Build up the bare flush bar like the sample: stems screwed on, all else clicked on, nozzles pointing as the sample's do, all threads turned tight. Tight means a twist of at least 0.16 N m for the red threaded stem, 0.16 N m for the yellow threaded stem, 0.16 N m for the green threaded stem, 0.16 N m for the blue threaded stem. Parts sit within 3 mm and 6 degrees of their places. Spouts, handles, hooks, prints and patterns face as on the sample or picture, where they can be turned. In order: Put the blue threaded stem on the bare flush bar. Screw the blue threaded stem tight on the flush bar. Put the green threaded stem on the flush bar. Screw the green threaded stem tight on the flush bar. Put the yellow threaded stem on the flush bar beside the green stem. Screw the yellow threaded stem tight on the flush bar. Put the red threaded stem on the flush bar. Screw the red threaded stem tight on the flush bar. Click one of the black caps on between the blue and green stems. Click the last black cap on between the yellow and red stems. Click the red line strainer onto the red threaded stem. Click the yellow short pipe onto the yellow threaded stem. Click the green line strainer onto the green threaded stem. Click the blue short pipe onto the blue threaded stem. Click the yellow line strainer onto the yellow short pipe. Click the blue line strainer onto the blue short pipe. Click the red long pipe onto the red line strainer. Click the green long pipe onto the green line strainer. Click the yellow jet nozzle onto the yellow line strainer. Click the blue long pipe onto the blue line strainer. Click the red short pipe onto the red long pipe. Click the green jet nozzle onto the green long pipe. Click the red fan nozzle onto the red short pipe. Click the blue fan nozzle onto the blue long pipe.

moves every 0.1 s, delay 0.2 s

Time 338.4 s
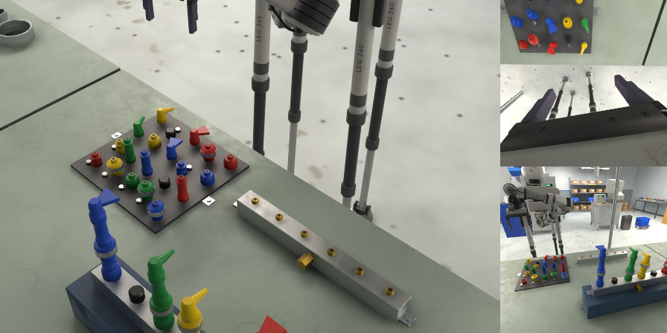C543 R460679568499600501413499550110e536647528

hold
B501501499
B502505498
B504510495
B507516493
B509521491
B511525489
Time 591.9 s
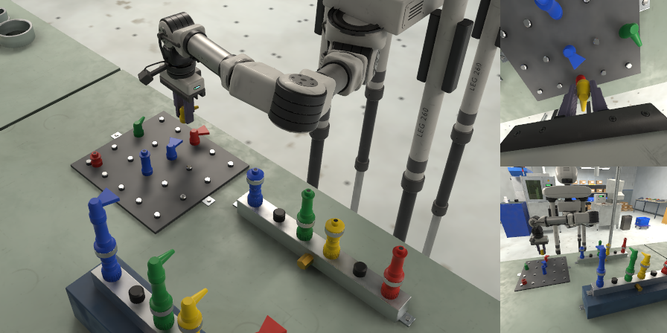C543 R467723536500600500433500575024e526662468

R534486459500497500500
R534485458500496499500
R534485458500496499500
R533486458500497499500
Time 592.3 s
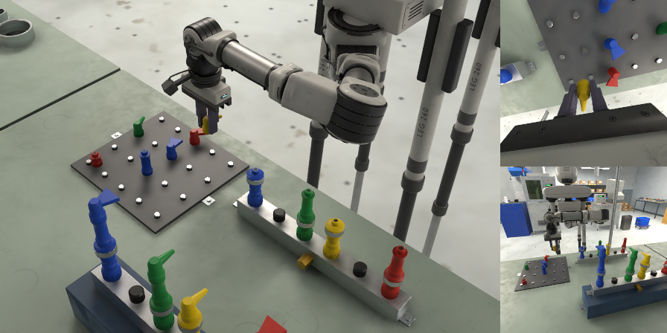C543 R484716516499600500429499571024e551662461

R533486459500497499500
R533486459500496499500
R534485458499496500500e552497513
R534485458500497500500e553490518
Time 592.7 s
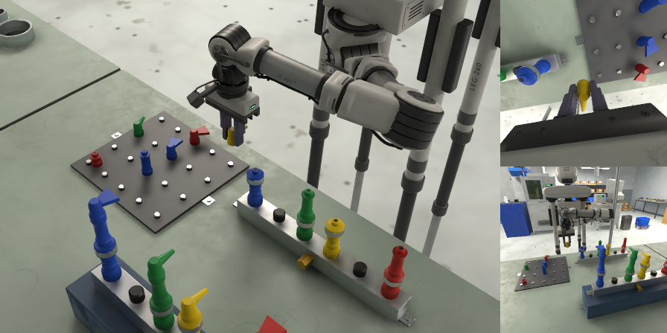C543 R499709499500600500426499567024e576665460

R534485459500497499500e547492519
R534486459500496499500e543489522
R534486459500496500500e539490523
R534485458499496500500e533495520
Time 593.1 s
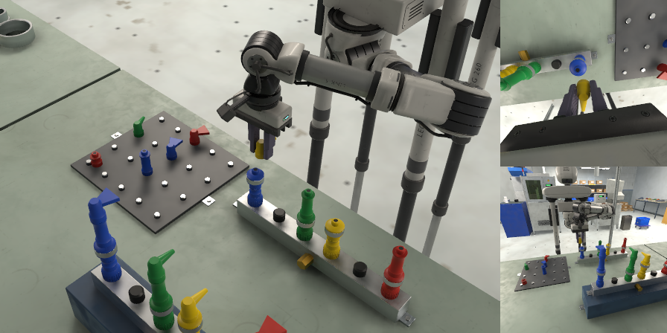C543 R513703481500600500422500563024e598664466

R534486458499497499500e528490522
R534487458500497499500e523489521
R533487459500496500500e519497515
R533488459499496500500e515503510
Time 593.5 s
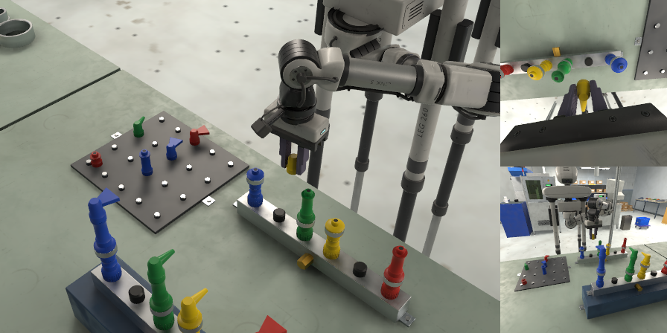C543 R526698465500600500419500559024e613660476

R532491461499497499500e511504507
R525495469500497499500e508504505
R517499478
R509501488
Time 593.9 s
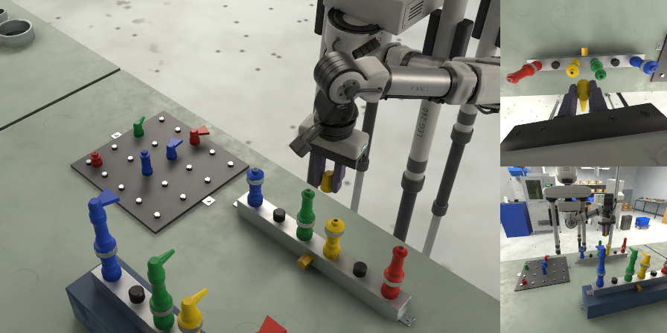C543 R542692446500600500416500554024e620660481

hold
hold
hold
hold
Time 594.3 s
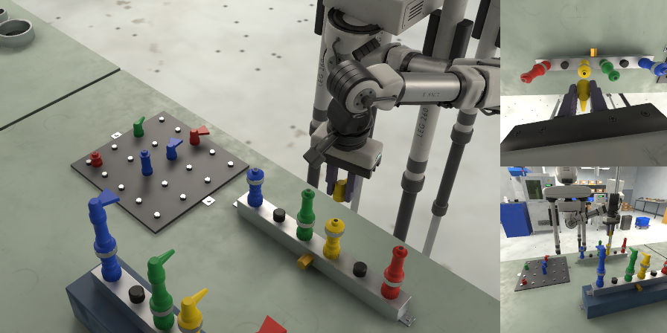C543 R546692442500600500416500554024e621661482

R499509502500499500500
R499518502500498500500
R499526501e506499506
R500530501e507496508
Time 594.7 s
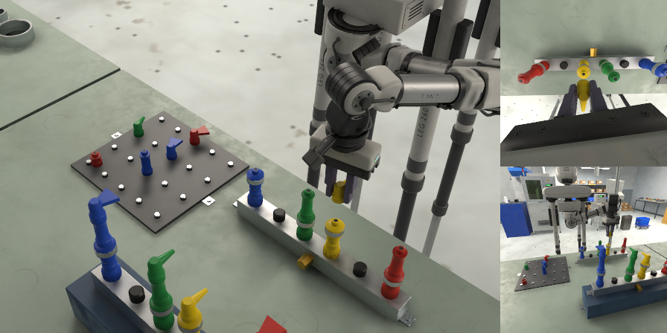C543 R545695442501600500415500553024e621662482

R501525501e506502504
R500518500e504507500
R500513499e503506500
R500510500
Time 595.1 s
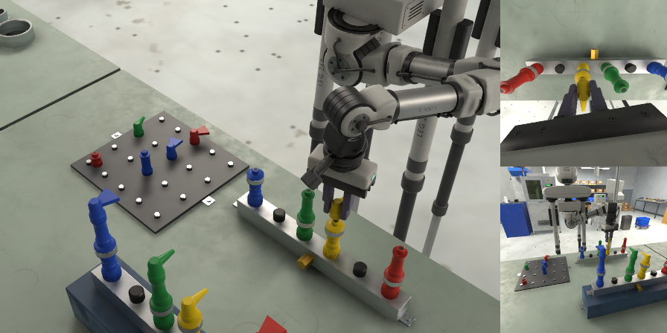C543 R545706442500600500415500552024e623662483

R500509500
R500511500
R500514501501500500500
R500516502
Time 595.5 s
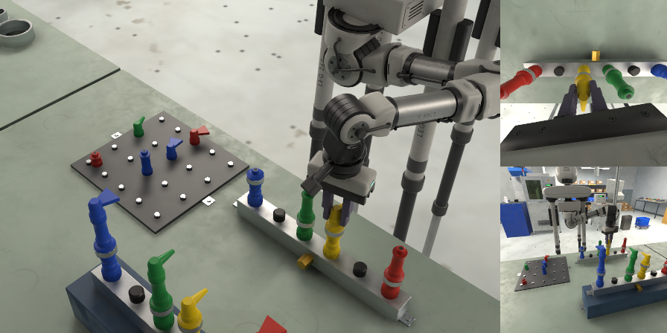C543 R545709442500600499415501552024e624664483

R500514502
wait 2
R500509502
R500505502
R500501502
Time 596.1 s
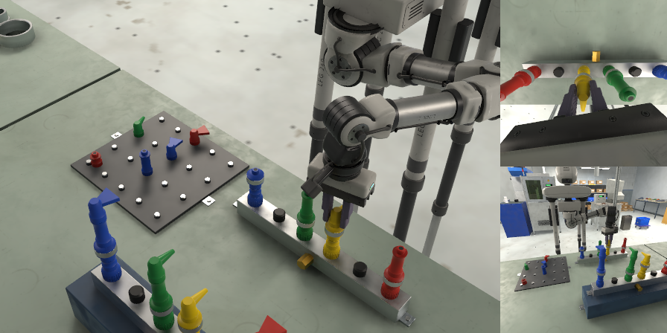C543 R545710442500600499414501552024e624665483

R500499502
R500498502
hold
hold
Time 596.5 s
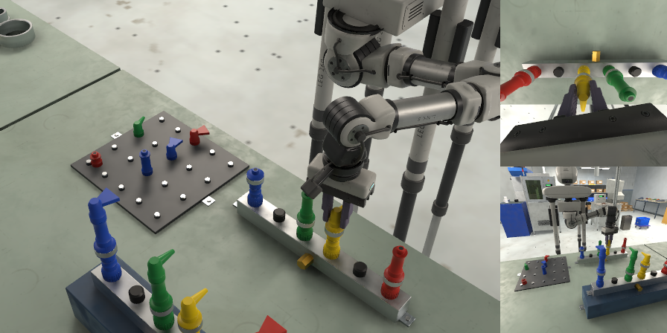C543 R545710442500600499414500552024e624665483

R500498502501500500516
hold
hold
hold
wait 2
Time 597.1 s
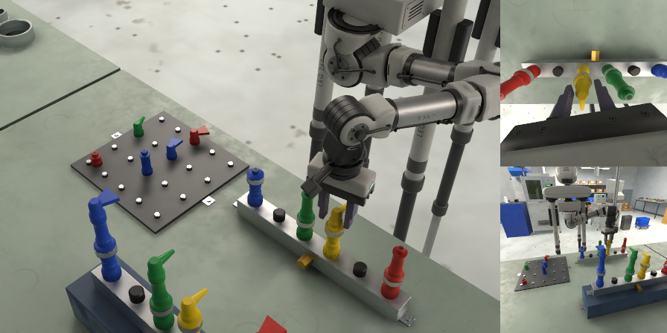C543 R545710443500600500415500552040e624665483

R500495500
R500486500
R499477500
R498472501
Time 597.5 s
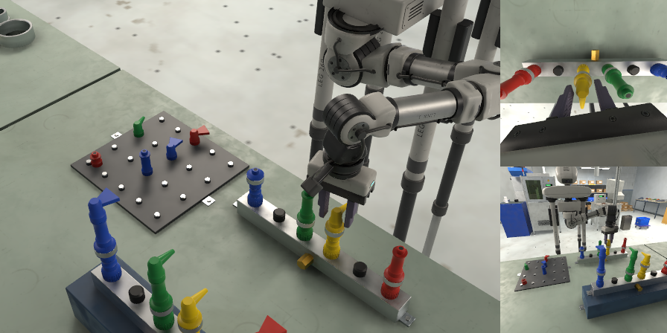C543 R545708442500600500414500552040e624664483

R491475506500501500500
R479484514500503500500
R468493522500505500500e483488491
R461499527500505500500
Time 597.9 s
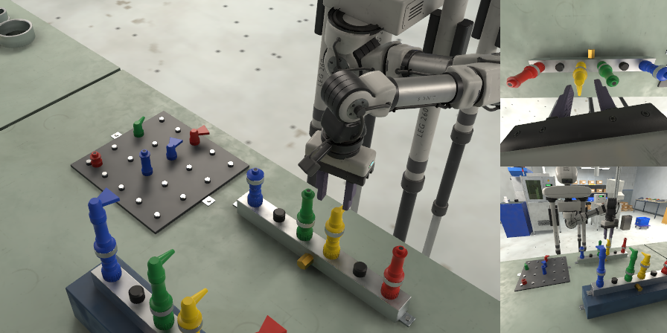C543 R544698443500600500415500552040e622659483

R457502529500505500500
R456504530500506500500
R456505530500506500500
R457506530500506501500e466491486
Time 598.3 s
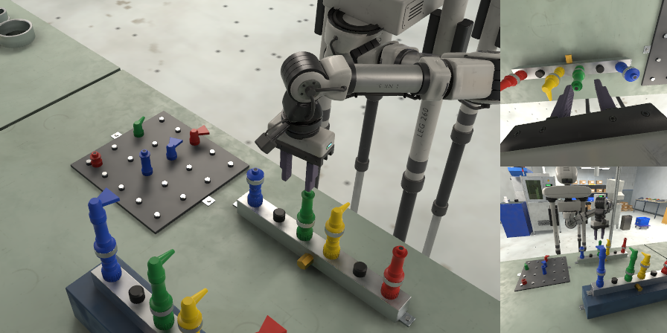C543 R525697456500600500420500559040e613655478

R457506530500506501500e463494485
R456506530500506501500e458507479
R456507529500506500500e455509479
R457507529500505500500
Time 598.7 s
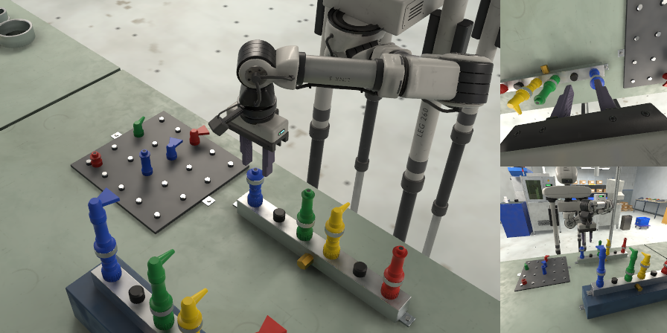C543 R509699467500600500424500566040e598652471

R457507530500505500500
R456506530500506501500
R456507529500506501500e448512491
R457508529500506501500e448516493
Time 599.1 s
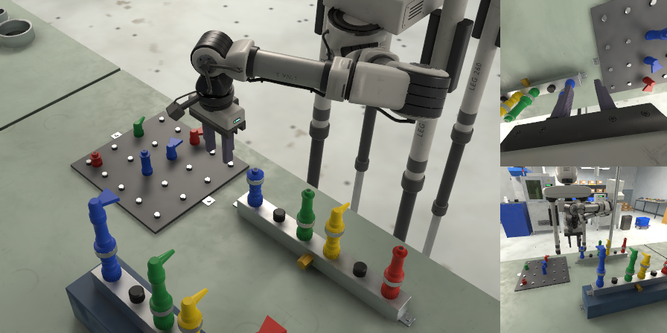C543 R488703482501600500431501572040e578653464

R457510530501506500500e448508500
R457510530500506500500
R457512529500505501500
R458515528500505501500
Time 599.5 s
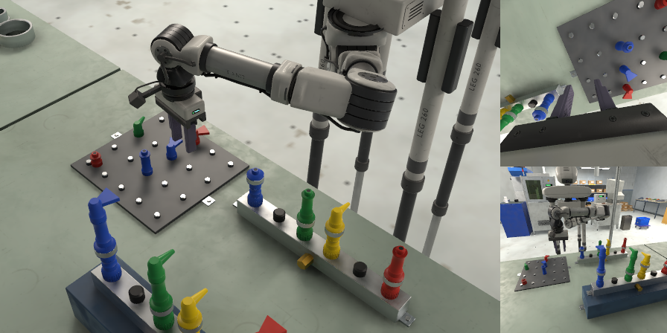C543 R469706494501600500438500578040e555657462

R462520526500506501500
R466525523500506501500
R475527517500505500500
R486525510500503500500
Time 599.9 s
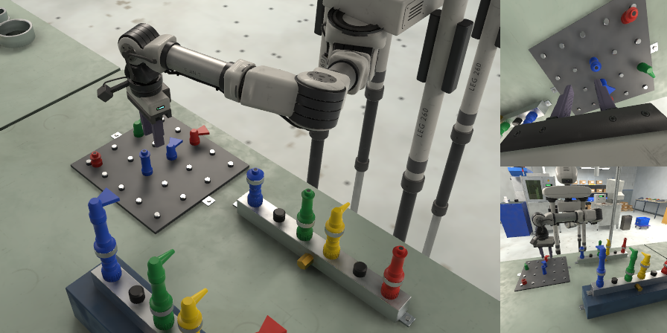C543 R454712505500600500443500582040e534659466

R494517504500502501500
R499508501
hold
hold
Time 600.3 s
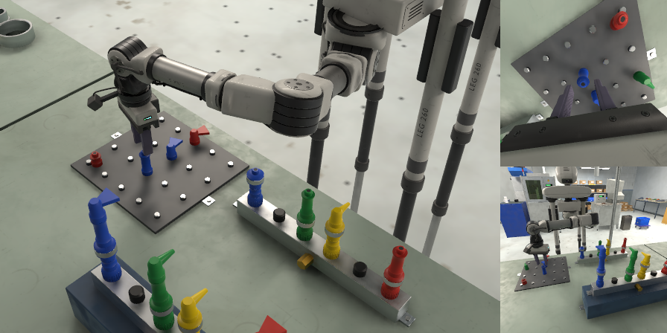C543 R446723510500600500448500585040e526664468

hold
R499507500
R499515500
R500523500
R500527500
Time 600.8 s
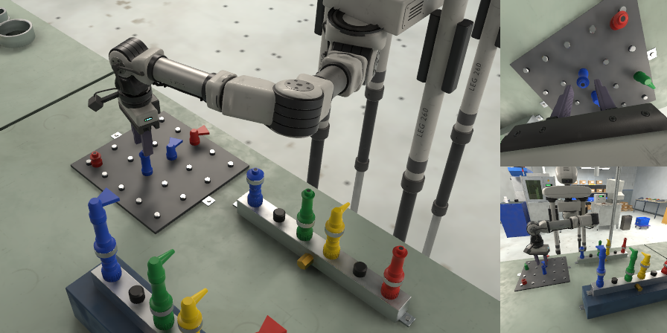C543 R446723510500600500448500585040e526665468

R500528500
R500525500
R500518500
R500511500
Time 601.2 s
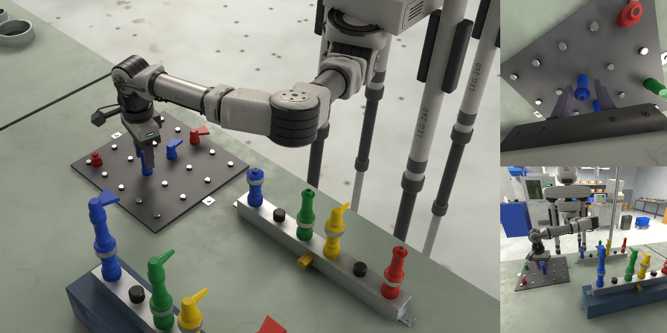C543 R446733510500600500448500585040e525670467

hold
hold
R500500500500500500460
hold
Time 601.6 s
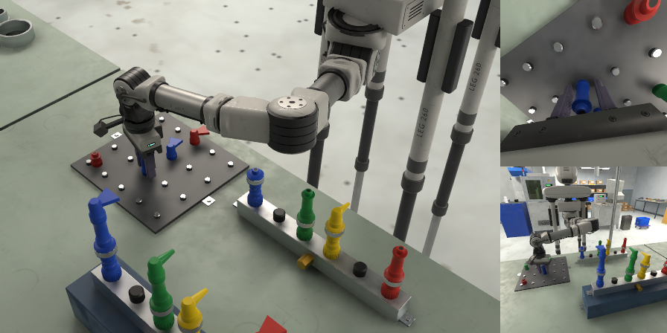C543 R446740510500600500448500585040e524673467

hold
hold
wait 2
R500498500
R501490500
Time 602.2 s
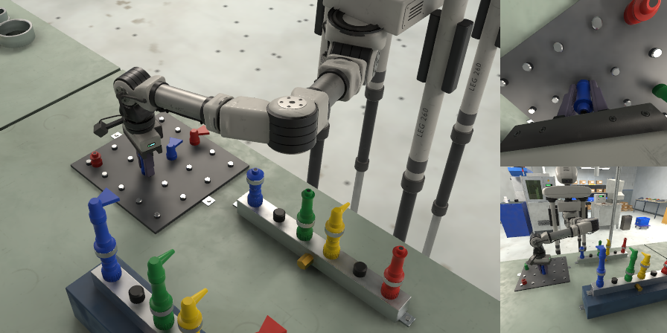C543 R446740510500600500448500585024e524673467

R502480499
R509470495
R518463490
R528462485500501500500
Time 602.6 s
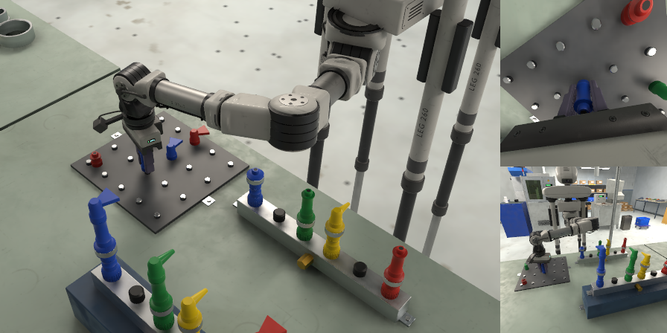C543 R446736510500600500448500585024e525671467

R534465482
R538469480
R540471479
R542473478
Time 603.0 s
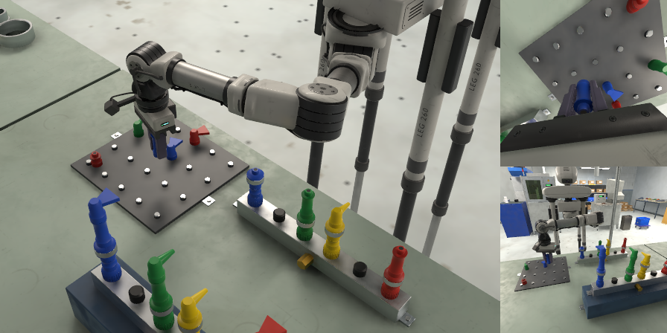C543 R455722505499600500449500586024e538663464

R542475478500501499500
R542476477
R542476477
R543477477501501499500
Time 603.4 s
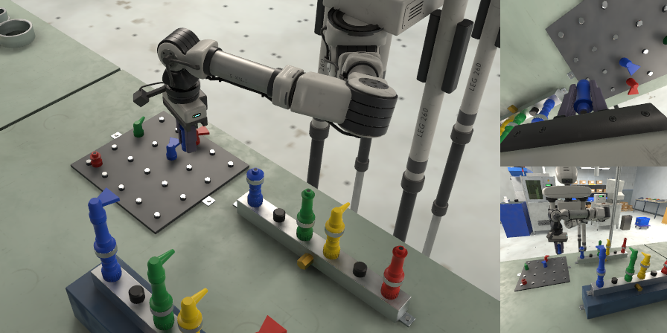C543 R475709495499600499449500586024e558659461

R543477477
R542479477e545499508
R540481478
R533487483
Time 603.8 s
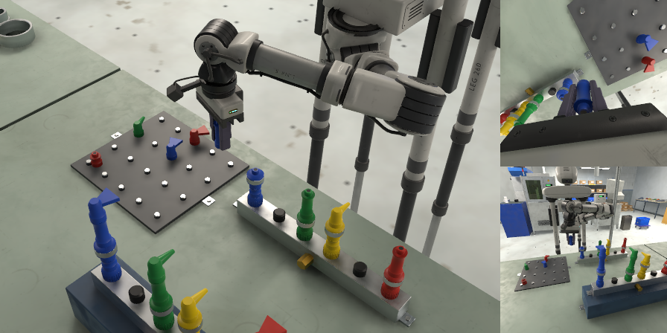C543 R491700486500600500450500587024e579659462

R523494488
R512499494
R504500498
hold
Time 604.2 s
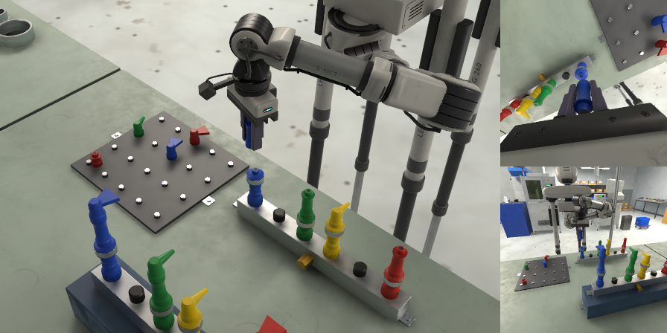C543 R508693478500600500451500587024e593660466

hold
Re502494503
Re506482509
Re508473514
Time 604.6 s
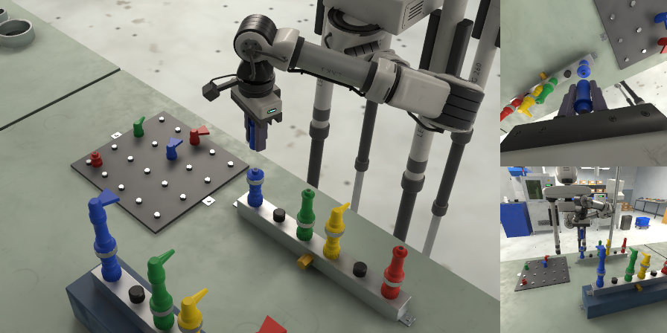C543 R509693477500600500451500587024e594660466

Re508471517
Re506478514
R500500499
hold
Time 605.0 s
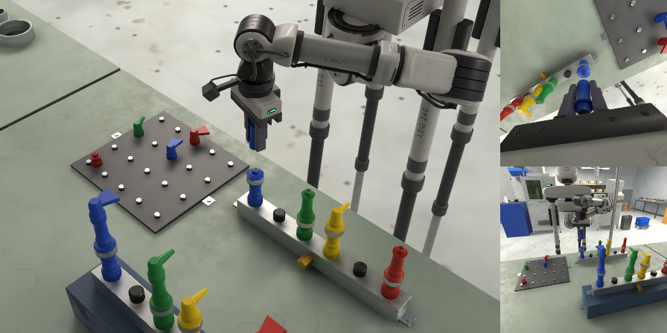C543 R509693477500600500450500587024e597650471

hold
hold
R500508502e499511494
R500518503e498522488
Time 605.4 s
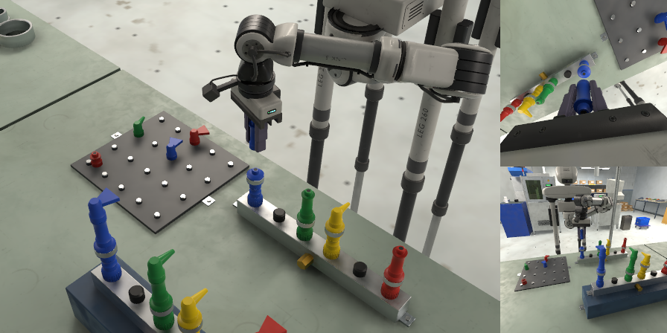C543 R509693477500600500451500587024e597648473

R499527502
R500530501
R500525500
R500518500
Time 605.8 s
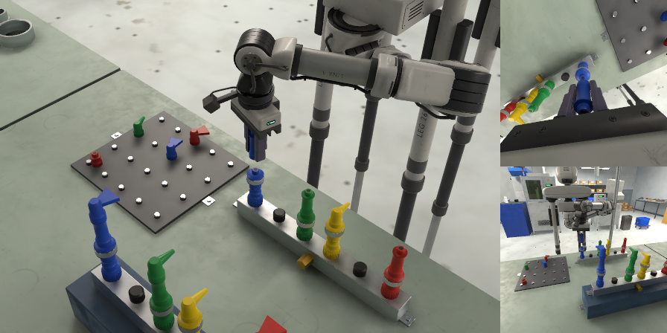C543 R508700478500600500450500587024e597655469

R500513500
R500510500
R501510500
R500513502
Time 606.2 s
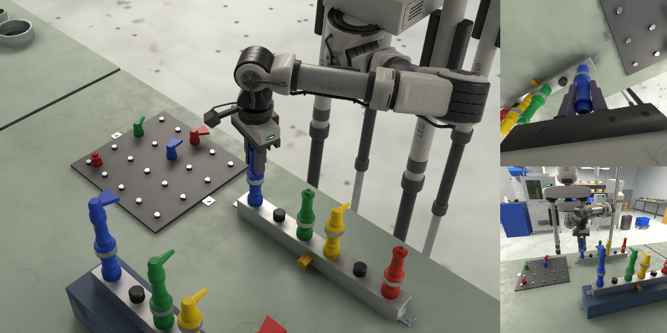C543 R508709477500600500450500587024e597659468

R500513502501501500500
R500517502
R500518502
hold
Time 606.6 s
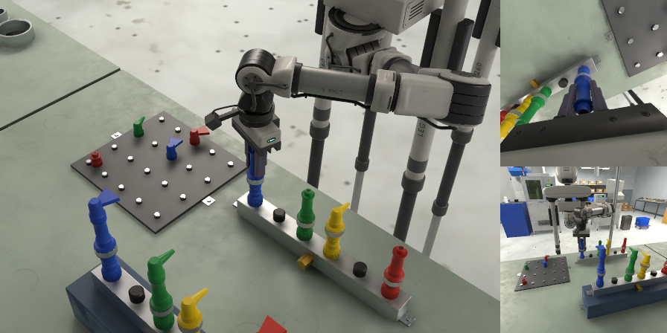C543 R508710477499600498451501587024e597660467

hold
R500512502
R500507502
R500502502
R500498502
R500497502
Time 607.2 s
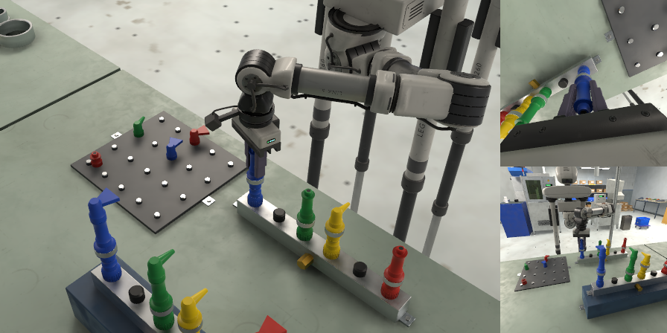C543 R508710477499600499451501587024e597660467

hold
hold
R500497502500500499517
hold
hold
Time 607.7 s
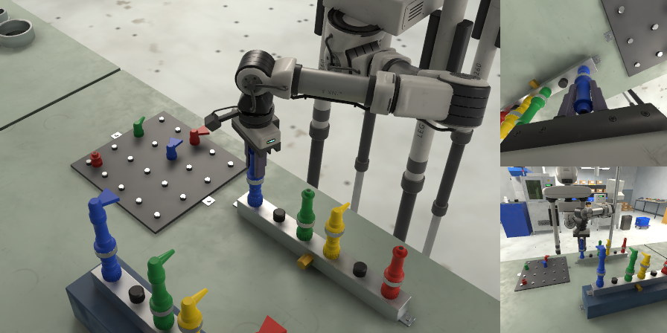C543 R508710477499600500451500587024e598660467

hold
hold
hold
R501495499
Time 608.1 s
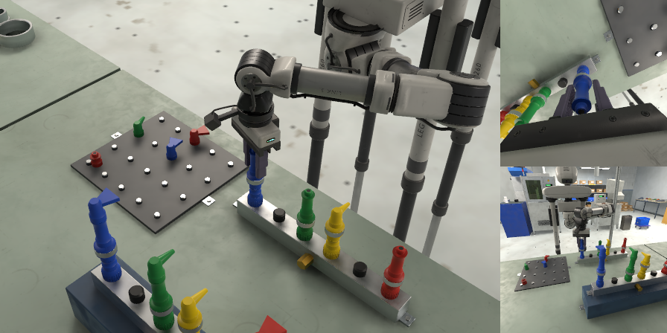C543 R508710478500600500451500587041e597659467

R501486500
R500474500
R499462500e498483506
R498460501e497480507
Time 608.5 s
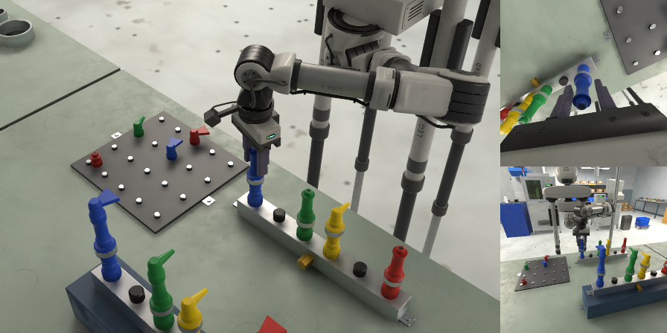C543 R509707478500600500451501587041e597658468

R497467502
R487480505
R473492511501501500500
R461501516500502500500e459499488
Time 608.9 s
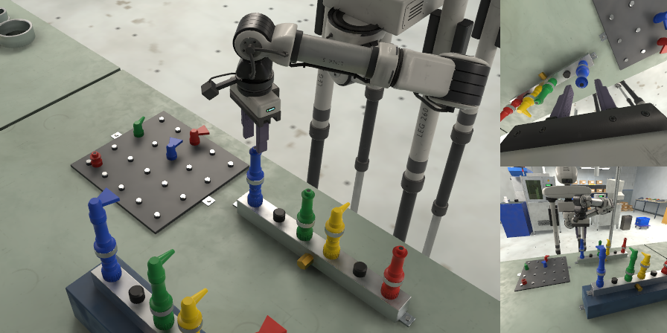C543 R508691478500600499451501587041e595651470

R456508519500502500500e451506485
R453511520500502500500e449504489
R453512521500502501500
R453513521499502501500
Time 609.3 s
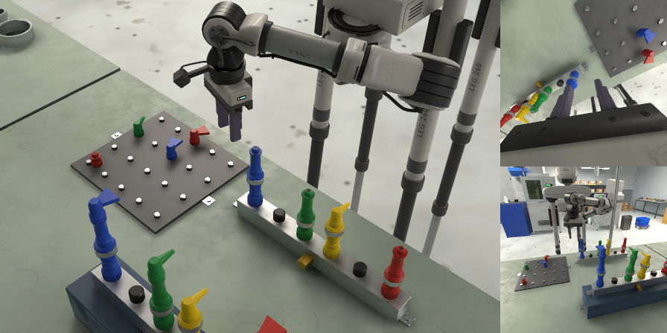C543 R493690484501600500453500588041e579650466

R453514520500502501500e446513496
R453514520500502501500e446518498
R453515520500502500500
R454515520499502500500
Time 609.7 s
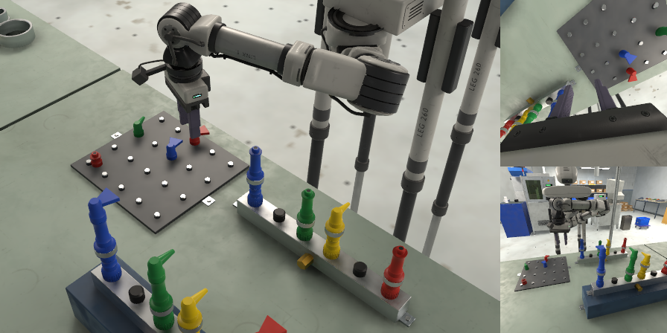C543 R475695492500600500455501589041e556652464

R454514520500502501500
R454515520500502501500
R454516519500502501500
R454518519500502501500
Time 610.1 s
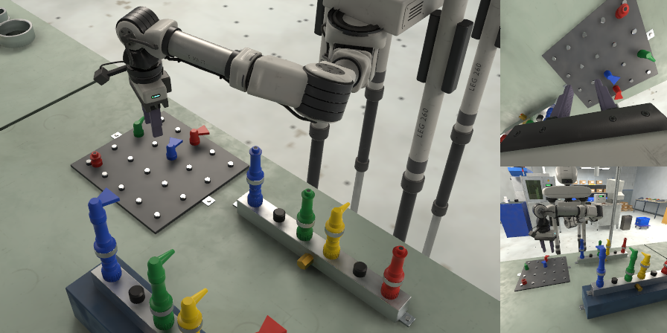C543 R453702501501600500458500591041e534656467

R455520519500502501500
R457522519499502501500
R458526518499502501500
R464530515500502501500
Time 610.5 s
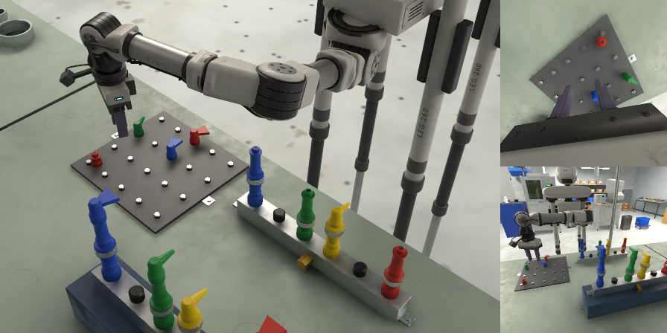C543 R435709509501600500460500592041e515661476

R472534511500502501500
R483532506500502501500
R492527503
R498519500
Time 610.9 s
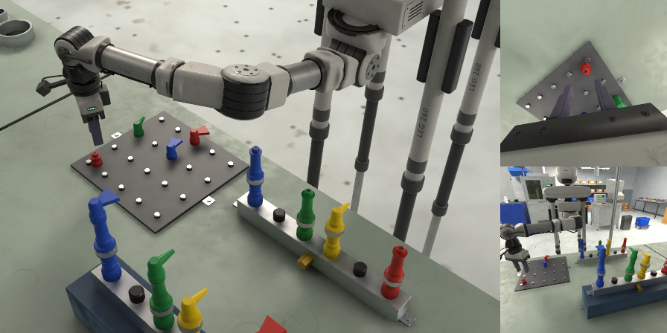C543 R417723516501600500463500593041e501668485

hold
hold
hold
hold
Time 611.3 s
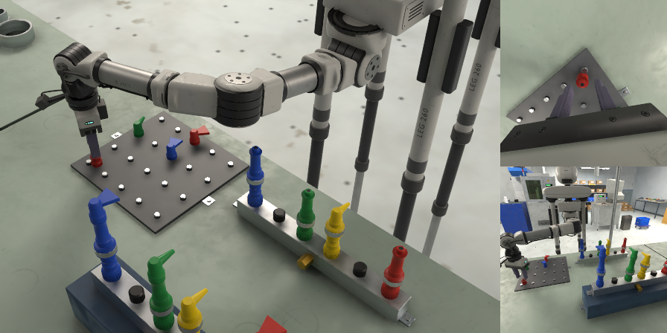C543 R415731517500600500464500593041e499673485

R500507499
R500515499
R500519499
R500519500
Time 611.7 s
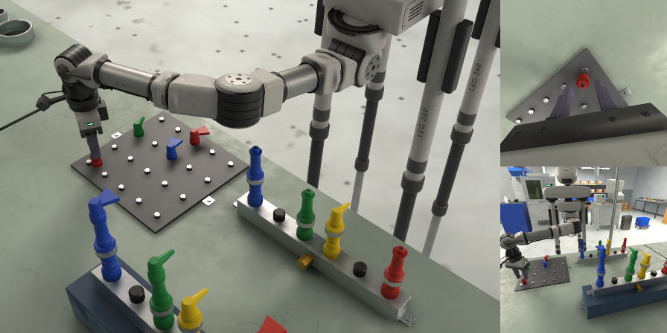C543 R415733517500600500464500593041e500673485

R500515500
R500510500
R500504500
R500501500
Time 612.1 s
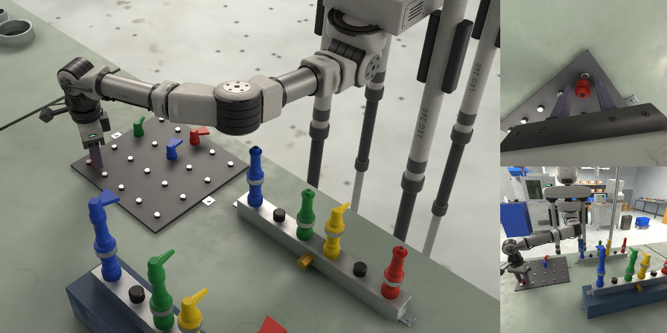C543 R415740517500600500464500593041e499677485

R500500500500500500460
hold
hold
hold
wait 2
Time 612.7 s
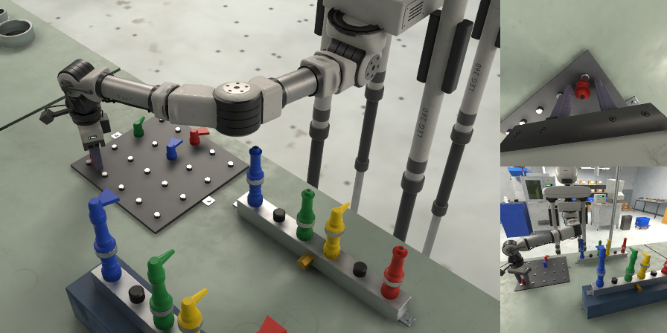C543 R415741517500600500464500593040e499677484

R500498500
R500491500
R502482498
R513478492500497500500
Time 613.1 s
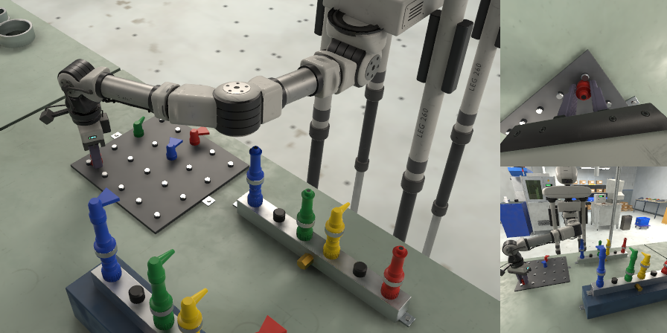C543 R415740517500600500464500593024e499677484

R525477484500495500500
R534478477500493500500
R540480474500492499500
R543482473500492499500
